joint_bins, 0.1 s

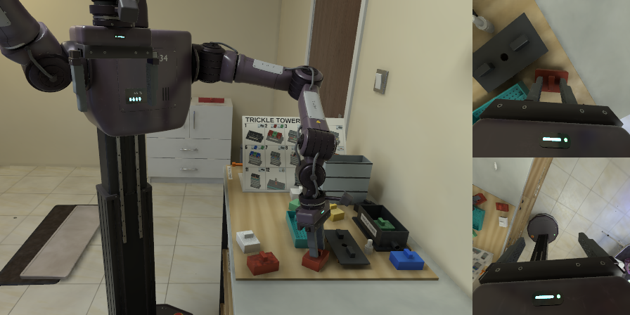R joints -23 146 55 110 -83 52 152, 409 -174 462, 0 0 -100, 0 -100 0, 110. L joints 78 53 -104 92 -60 -19 145, 517 291 54, 21 7 -98, 31 -95 0, 34. Torso joints 852. Base. Camera 1012 -377 584, -75 58 -34, 60 80 5

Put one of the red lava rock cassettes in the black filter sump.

128 128 128 128 128 128 128 255 128 128 128 128 128 128 128 0 128 128 128 128
